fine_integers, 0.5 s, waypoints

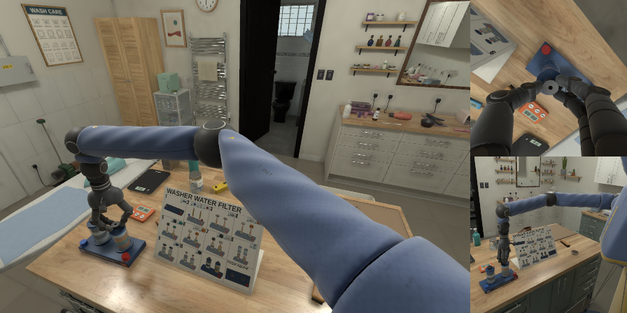R 826 276 164, 0 1 -100, -7 100 1, 19, tips 0 -21 176, 15 22 178, -15 20 178. Base. Camera 147 -23 813, 83 -22 -51, -25 -97 0
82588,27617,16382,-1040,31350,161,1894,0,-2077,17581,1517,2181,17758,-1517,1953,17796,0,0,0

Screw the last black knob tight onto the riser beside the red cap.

82283,27574,16129,13547,28359,132,405,0,-1124,17258,1517,1339,17512,-1517,981,17507,0,2,0
